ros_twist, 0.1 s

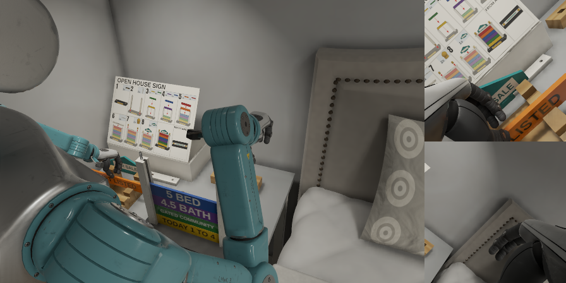R 476 -157 1181, 32 4 -95, 94 12 32, 49, tips 15 15 124, 24 78 125, 7 78 126. L 445 471 834, 3 1 -100, -97 -24 -4, 12, tips 15 -33 125, 24 -60 125, 7 -61 125. Base. Camera -51 -478 1613, 63 55 -55, 63 -78 -6

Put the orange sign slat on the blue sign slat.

right_twist: {linear: {x: 0.000, y: 0.000, z: 0.000}, angular: {x: 0.00, y: 0.00, z: 0.00}}
right_gripper: {position: 0.049}
right_thumb: {thumb_x: 0.000, thumb_y: 0.000, thumb_z: 0.000}
right_index: {index_x: 0.000, index_y: 0.000, index_z: 0.000}
right_middle: {middle_x: 0.000, middle_y: 0.000, middle_z: 0.000}
left_twist: {linear: {x: 0.001, y: -0.001, z: -0.050}, angular: {x: 0.00, y: 0.00, z: 0.00}}
left_gripper: {position: 0.013}
left_thumb: {thumb_x: 0.000, thumb_y: 0.000, thumb_z: 0.000}
left_index: {index_x: 0.000, index_y: 0.000, index_z: 0.000}
left_middle: {middle_x: 0.000, middle_y: 0.000, middle_z: 0.000}
cmd_vel: {linear: {x: 0.000, y: 0.000}, angular: {z: 0.00}}
